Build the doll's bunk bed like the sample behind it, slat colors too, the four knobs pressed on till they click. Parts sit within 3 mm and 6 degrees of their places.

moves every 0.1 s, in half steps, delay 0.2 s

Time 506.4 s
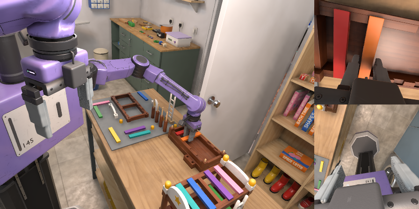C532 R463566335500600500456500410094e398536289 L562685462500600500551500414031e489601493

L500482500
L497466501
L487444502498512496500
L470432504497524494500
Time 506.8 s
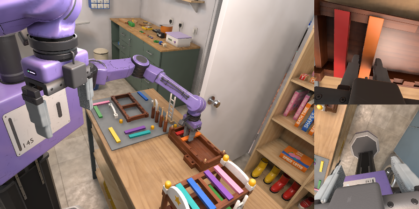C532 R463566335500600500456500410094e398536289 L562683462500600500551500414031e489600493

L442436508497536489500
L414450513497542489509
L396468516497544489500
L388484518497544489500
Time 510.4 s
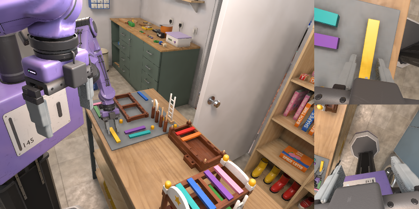C532 R463566335500600500456500410094e398536289 L459695475519592467414499449040e425565507

L500500500500500500500
hold
hold
hold
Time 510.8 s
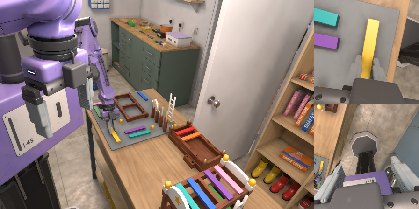C532 R463566335500600500456500410094e398536289 L459695475519593467414500449021e425564507

hold
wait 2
Le513496501
hold
Le527492502
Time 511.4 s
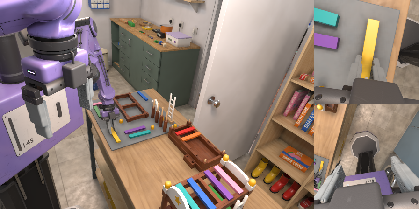C532 R463566335500600500456500410094e398536289 L459695475519593467414500449021e425565507

hold
Le522494501
hold
Le516496500
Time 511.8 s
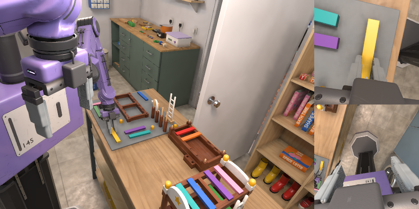C532 R463566335500600500456500410094e398536289 L459695475519593467414500449021e429564507

hold
Le516496500
L500494500
L500486500
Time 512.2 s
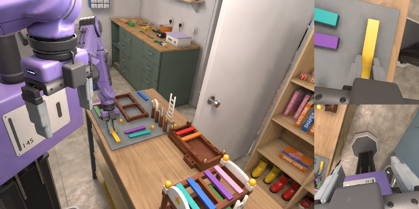C532 R463566335500600500456500410094e398536289 L459695475519593467414500449021e431563507

L516476509500492500500
L537470519500482500500
L571468530500470500500
L598468534500462500500
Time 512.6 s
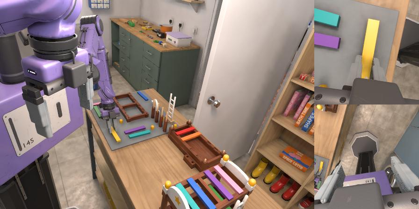C532 R463566335500600500456500410094e398536289 L460693476519593468414500448021e432561506

L619470525500456500500
L626470511501454498500
L625472487501454498500
L621472466501454498500
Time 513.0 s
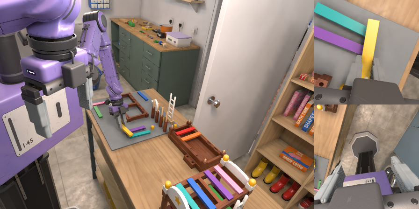C532 R463566335500600500456500410094e398536289 L475687481525593472427499432021e438556503

L617474450499454497500e556504495
L613476441499454497500e553514501
L612478438499454497500e550526506
L611478437500454500500e554534506
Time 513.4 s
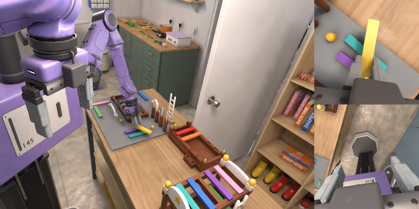C532 R463566335500600500456500410094e398536289 L497683476532593481449500414021e450554501

L611478440500454500500
L611478440500454500500
L614480443501454498500
L615482449501454498500e550610522
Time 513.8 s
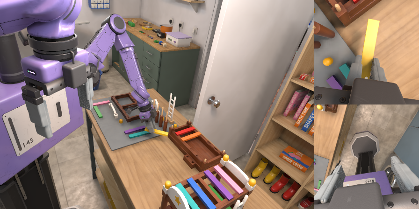C532 R463566335500600500456500410094e398536289 L516679465536593491476500403021e459559502

L617484454499454497500e546638520
L620484456498454499500e551652509
L621488459498454499500
L622492462501454498500e575638458
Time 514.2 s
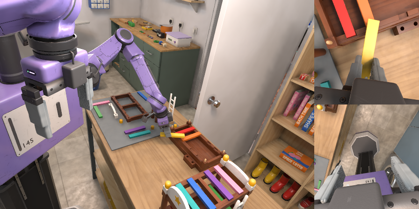C532 R463566335500600500456500410094e398536289 L537676456537593502504500400021e469577505

L621502464503454499500e581618436
L619508463504456498500
L595520472503462499500
L564530482502472497500
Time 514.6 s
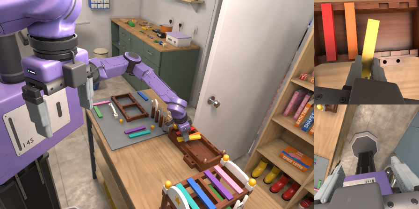C532 R463566335500600500456500410094e398536289 L558674449535593511532499405021e481603500

L534526494502482497500
hold
hold
hold
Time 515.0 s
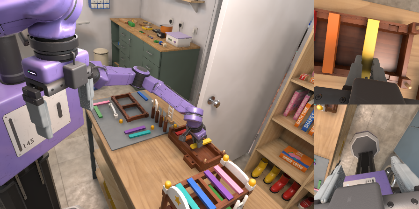C532 R464566335500600500456500410094e398536289 L572679444532593518550500414021e491613488

hold
L500502500
hold
L500504500
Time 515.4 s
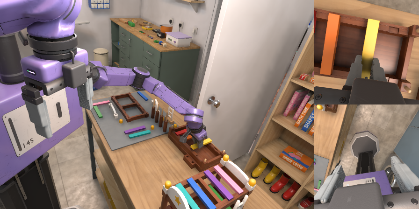C532 R463566335500600500456500410094e398536289 L572679445532593519551500414021e491613487

L501510503
L501518503
L502518501
L500516500
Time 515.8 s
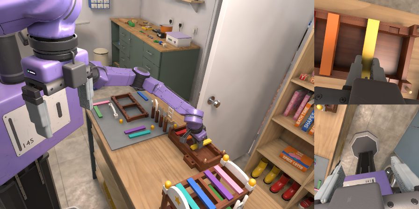C532 R463566335500600500456500410094e398536289 L572680445532593519551500414021e491613487

L500512500
L498510499
L500508500499502502500
hold
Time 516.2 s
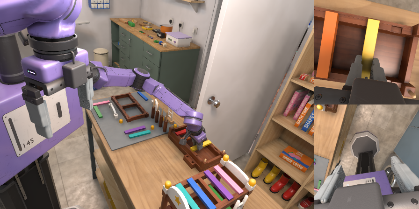C532 R463566335500600500456500410094e398536289 L572683445533592519551500414021e491614487

hold
hold
L500502500500500500510
hold
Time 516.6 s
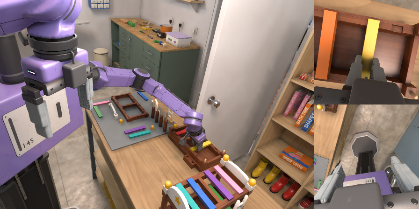C532 R463566335500600500456500410094e398536289 L572684445532593519551500414021e491614487

hold
hold
L498498499
L498488499
L497472501
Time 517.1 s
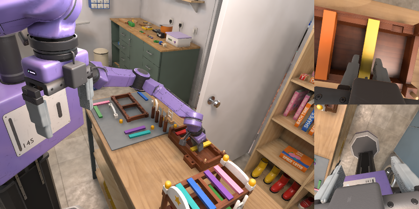C532 R463566335500600500456500410094e398536289 L572684445532593519551500414031e491615487

L481464510497494501500
L455464525496484502500
L423474541494474503500
L400482553492470502509
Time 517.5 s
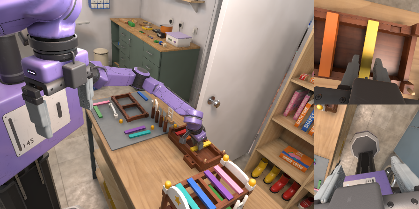C532 R463566335500600500456500410094e398536289 L571680445532593519551500414031e491613488

L387490559492466502500
L382494563491464504500
L381498565491464504500
L381500565491464504500e425400542
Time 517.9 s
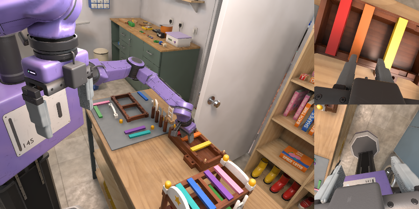C532 R463566335500600500456500410094e398536289 L556676453528594520565496424040e482603499

L381502565491464504500e427396530
L383500566491464504500
L385500567491464504500
L385502570489464503500
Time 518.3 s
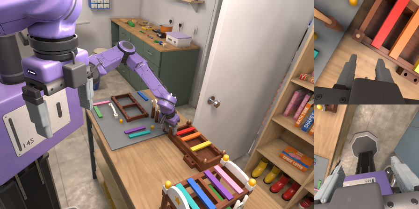C532 R463566335500600500456500410094e398536289 L535676465522595520580494440040e469586507

L385502570489464503500
L386502573489464503500e412430493
L388502574490464506500
L391504576491464504500
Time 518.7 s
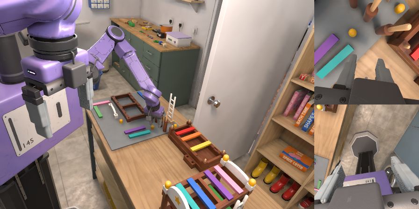C532 R463566335500600500456500410094e398536289 L515676477517597518591492459040e454571509

L394504575491464504500
L393504577491466504500e417456475
L393504577491466504500e425460470
L393506577491466504500
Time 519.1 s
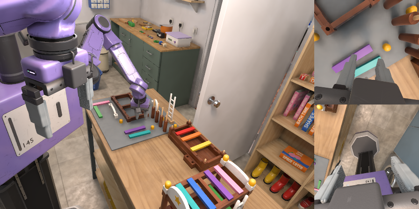C532 R463566335500600500456500410094e398536289 L496677491511598515598492481040e438561506

L393508572491464504500e449466468
L390508570491464504500e498448464
L388510565491466504500e538440462
L384510560491466504500e548450470
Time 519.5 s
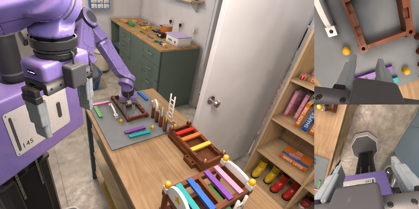C532 R463566335500600500456500410094e398536289 L477678504506599511600493503040e425555501

L383514550492464502500e528474484
L377516540492464502500e503492495
L375522524492464502500e484508504
L377528512491466504500e472518509
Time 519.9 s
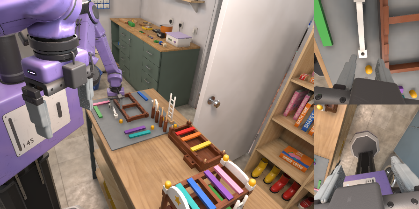C532 R463566335500600500456500410094e398536289 L456680515503600506597496524040e430546496

L400532502494470503500e471524513
L430536497494478503500e478528517
L465528496496488502500
hold
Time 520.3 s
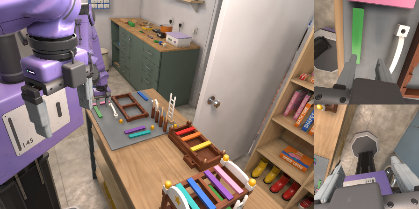C532 R463566335500600500456500410094e398536289 L435685519501600502590499544040e425549497

hold
hold
hold
L498514499500498500500
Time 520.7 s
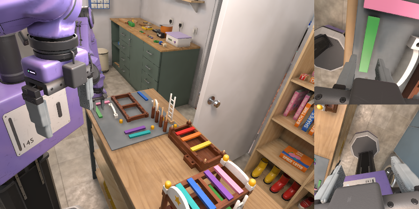C532 R463566335500600500456500410094e398536289 L430688518500600500587500549040e424552499

L498530499
L498542499
L500542500
L501528498
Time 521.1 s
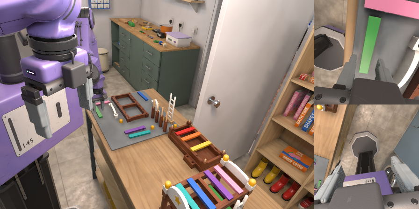C532 R463566335500600500456500410094e398536289 L430690518500600500587500550040e425553500

hold
hold
L500500500500500500472
L500500500
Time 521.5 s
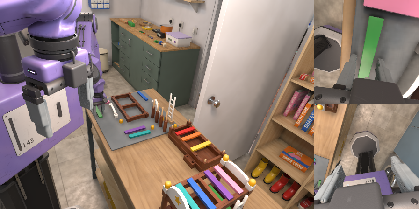C532 R463566335500600500456500410094e398536289 L430696518500600500587500550040e427558504

hold
hold
hold
hold
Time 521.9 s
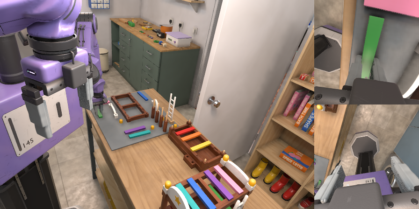C532 R463566335500600500456500410094e398536289 L430696518500600500587500550021e427558504

L500492500
L501482498500502500500
L514464492500508500500
L531450483500514500500
L564444465501524498500
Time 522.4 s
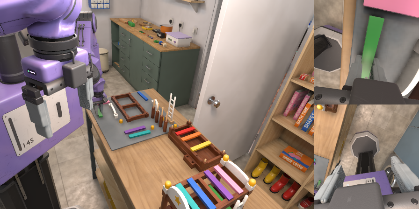C532 R463566335500600500456500410094e398536289 L430694518500600500587500549021e427557503

L589448450500530500500
L608460438500532500500
L614472435500534500500
L616480431498534499500
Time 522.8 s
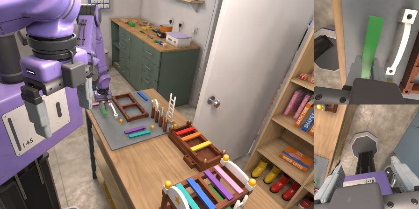C532 R463566335500600500456500410094e398536289 L442684512499600500593500536021e433548498

L616486431498534499500e609482459
L616488431499532497500
L616490428499532497500
L617490427499534497500
